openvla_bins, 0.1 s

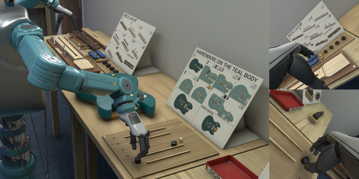R 12 210 1243, -1 91 41, 49 37 -79, 34, tips 15 22 124, 24 72 125, 6 71 125. L -373 -333 1966, -1 91 41, -85 21 -49, 96, tips 15 12 123, 21 -106 124, 4 -106 125. Base. Camera 1612, 1 -91 -41

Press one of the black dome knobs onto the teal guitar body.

128 134 131 128 131 130 91 128 128 128 128 128 128 128 128 128 128 128 128 128 128 128 255 128 128 128 128 128 128 128 128 128 128 128 128
